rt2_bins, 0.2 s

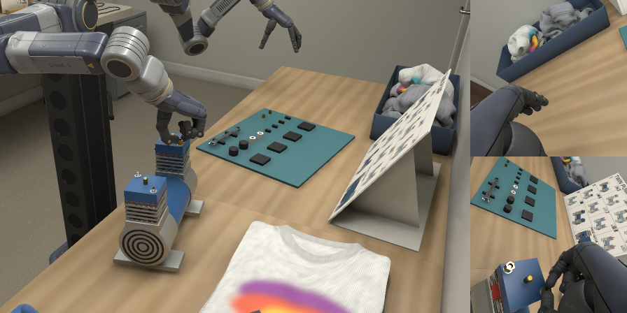R 436 -329 977, 0 1 -100, 51 86 0, 0, tips 17 35 106, 19 56 108, 6 45 70, -10 41 63, -21 40 56. L 374 447 975, 0 0 -100, -97 -26 0, 96, tips 15 12 123, 21 -106 124, 4 -106 125, -13 -107 122, -28 -104 102. Base. Camera 857 -1070 1425, -33 81 -49, 91 40 5

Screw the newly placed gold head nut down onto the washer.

0 128 128 128 128 128 128 243 128 126 127 128 132 127 128 128 128 128 128 128 128 128 128 128 128 128 128 128 128 0 128 128 128 128 128 128 128 128 128 128 128 128 128 128 128 128 128 128
